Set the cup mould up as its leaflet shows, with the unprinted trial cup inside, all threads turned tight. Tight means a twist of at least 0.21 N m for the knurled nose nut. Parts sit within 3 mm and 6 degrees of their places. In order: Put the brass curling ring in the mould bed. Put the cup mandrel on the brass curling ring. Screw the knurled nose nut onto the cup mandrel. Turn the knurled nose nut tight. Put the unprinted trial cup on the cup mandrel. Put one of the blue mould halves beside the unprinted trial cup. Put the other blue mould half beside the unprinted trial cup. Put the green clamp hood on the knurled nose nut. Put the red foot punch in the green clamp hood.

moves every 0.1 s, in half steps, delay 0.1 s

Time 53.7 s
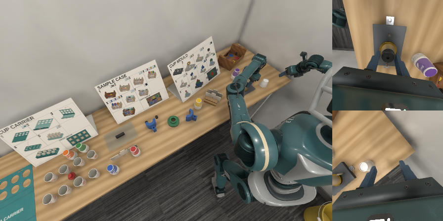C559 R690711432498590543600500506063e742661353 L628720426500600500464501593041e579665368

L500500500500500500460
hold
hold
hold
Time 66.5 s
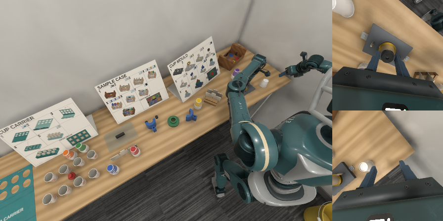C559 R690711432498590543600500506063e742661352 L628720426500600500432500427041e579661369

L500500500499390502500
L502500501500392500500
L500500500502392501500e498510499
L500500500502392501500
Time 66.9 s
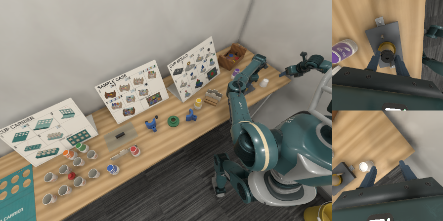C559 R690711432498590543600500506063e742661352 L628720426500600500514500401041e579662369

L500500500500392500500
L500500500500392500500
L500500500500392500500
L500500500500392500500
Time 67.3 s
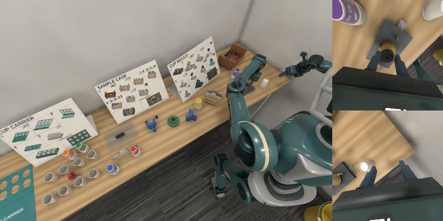C559 R690711432498590543600500506063e742661352 L628720426500600500574500433041e579663368

L500500500499392502500
L500500500499392502500
L500500500500392500500
L500500500500392500500
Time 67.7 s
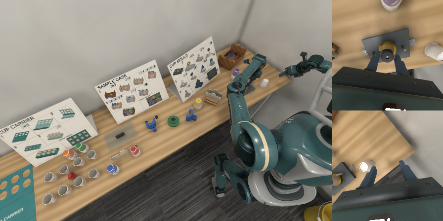C559 R690711432498590543600500506063e742661352 L628720426500600499599500516041e580663368

L500500500500392500500
L500500500499392502500
L500500500500392503500
L500500500502392501500
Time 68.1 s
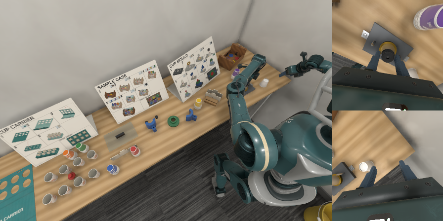C559 R690711432498590543600500506063e742661352 L628720426500600499558500581041e579664368

L500500500500392500500
L499500502500392500500
L501500498500398500500
L501500498500434500500
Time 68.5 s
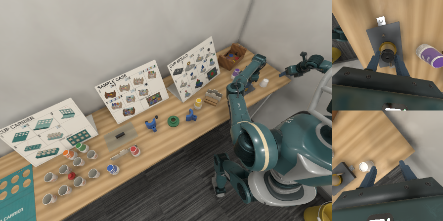C559 R690711432498590543600500506063e742661352 L628720426500600500493500600041e579665368

hold
L500500500
L500500500500500500460
hold
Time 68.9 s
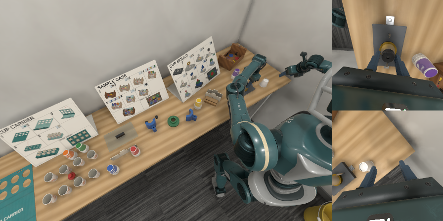C559 R690711432498590543600500506063e742661352 L628720426500600500464500593041e579665368

hold
hold
hold
hold
L501500498498544499500
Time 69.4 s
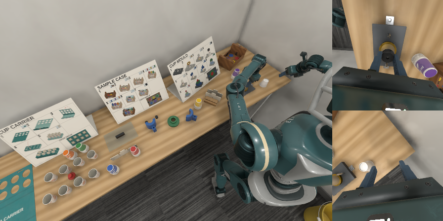C559 R690711432498590543600500506063e742661353 L628720426500600500464500593031e579665368

L501500498498588499500
L501500498500608500500
L501500498500608500500
L501500498498608499500
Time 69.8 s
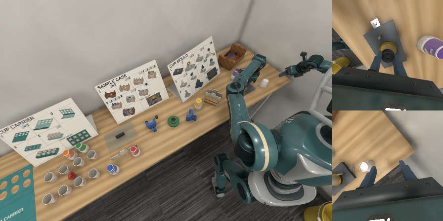C559 R690711432498590543600500506063e742661353 L628720426500600500514500599031e579664368

L501500498500610500500
L501500498500608500500
L501500498500608500500
L501500498500608500500
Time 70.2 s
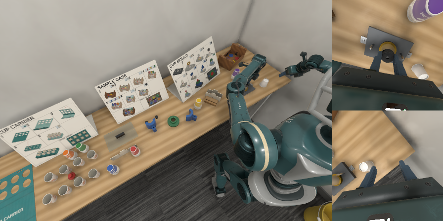C559 R690711432498590543600500506063e742661353 L628720426500600500586500551031e579663368

L501500498500608500500
L501500498498608499500
L501502498498610499500
L501502498500608500500
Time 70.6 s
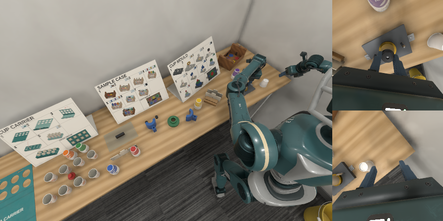C559 R690711432498590543600500506063e742661352 L628720426500600500597500475031e579663369

L501502498500608500500
L501502498498608499500
L501502498498610499500
L501502498498608499500
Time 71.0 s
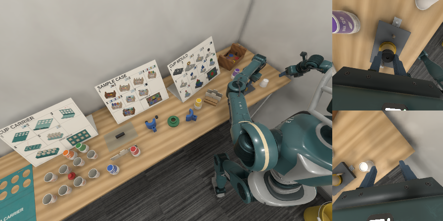C559 R690711432498590543600500506063e742661353 L628720426500600500550500413031e579662369

L501502498498608499500
L501502498498608499500e500508497
L501502498498608499500
L501502498498608499500
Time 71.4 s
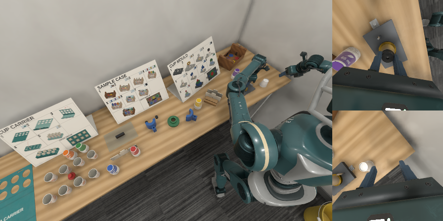C559 R690711432498590543600500506063e742661352 L627721426500600500473500404031e579662369

L501502498498610499500
L501502498498608499500
L501502498498608499500
L501502498498608499500
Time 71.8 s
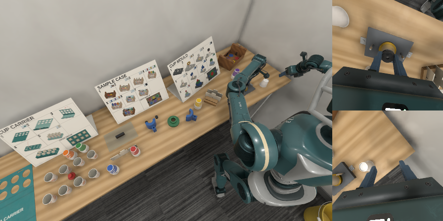C559 R690711432498590543600500506063e742661352 L628721426500600500412500452031e579662369

L501502498498608499500
L500502497498608499500
L500502497498602499500
L500502497498564499500
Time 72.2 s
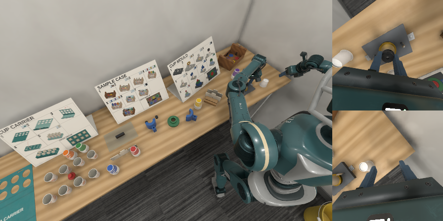C559 R690711432498590543600500506063e742661352 L628721426500600500404500528031e579661369

L501502498498524499500
hold
hold
L500502497498500499510
hold
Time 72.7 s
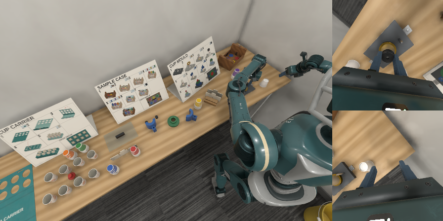C559 R690711432498590543600500506063e742661353 L628721426500600501411500546031e579661369

hold
hold
L499500502500492500500
L500500500499456502500
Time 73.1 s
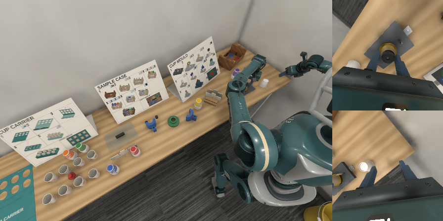C559 R690711432498590543600500506063e742661352 L628721426500600500411500546041e579661369

L500500500499416502500
L500498500500396500500
L500500500500392500500
L500500500500392500500
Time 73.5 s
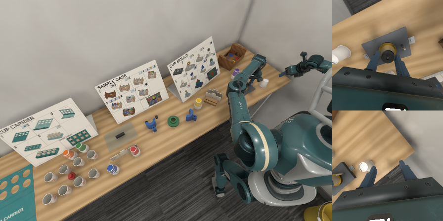C559 R690711432498590543600500506063e742661352 L628721426500600500400500497041e579661369

L502500501500392500500
L500500500500390500500
L500500500499392502500
L500500500499392502500
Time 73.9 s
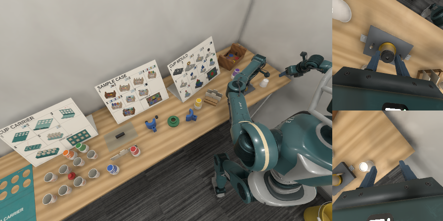C559 R690711432498590543600500506063e742661352 L628721426501600500425500434041e579662369

L502500501502392501500
L500500500502392501500
L499500502500390500500
L500500500500390500500
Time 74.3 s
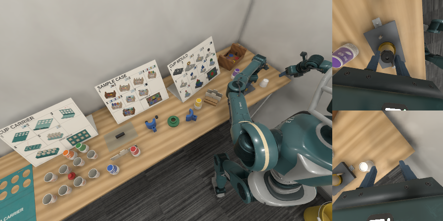C559 R690711432498590543600500506063e742661352 L628721426500600500494500400041e579662369

L500500500500392500500
L500500500499392502500e502508497
L500500500499392502500
L501500498500392500500
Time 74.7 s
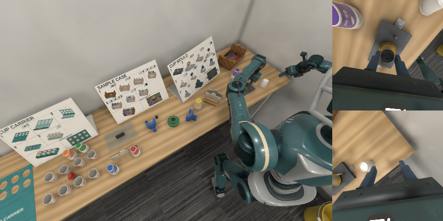C559 R690711432498590543600500506063e742661353 L627721426500600500574500433041e579663369

L500500500500392500500
L497500500500392500500
L500500500499392502500
L500500500500390503500
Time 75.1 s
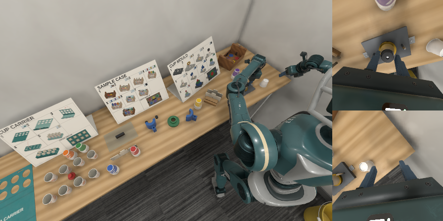C559 R690711432498590543600500506063e742661352 L628721426501600500600499506041e579664368

L501500498500392503500
L500500500500392500500
L499500502500392500500
L499500502500390500500
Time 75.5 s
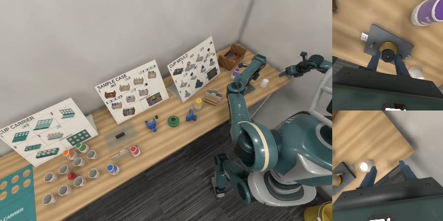C559 R690711432498590543600500506063e742661353 L628721426500600500573501568041e579664368

L501500498500392500500
L500500500500392500500
L500500500500398500500
L500500500500436500500
